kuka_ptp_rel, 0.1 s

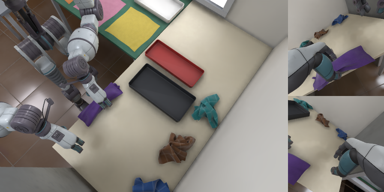R joints -2 45 -13 132 23 -72 33, 458 -272 112, -1 0 -100, 100 8 -1, 39, tips 21 28 153, 30 88 155, 6 88 155. L joints 4 15 -48 123 -19 -85 48, 389 -50 26, 0 -1 -100, -100 1 0, 43, tips 22 -27 153, 30 -90 154, 5 -91 155. Torso joints 569. Base. Camera 784 -165 1047, -21 27 -94, 78 63 0

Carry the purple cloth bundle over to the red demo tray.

R: GRIP(38.7)
L: PTP_REL {A1 -0.19, A2 0.01, A3 -0.11, A4 0.16, A5 -0.21, A6 -0.05, A7 0.05}
L: GRIP(28.5)
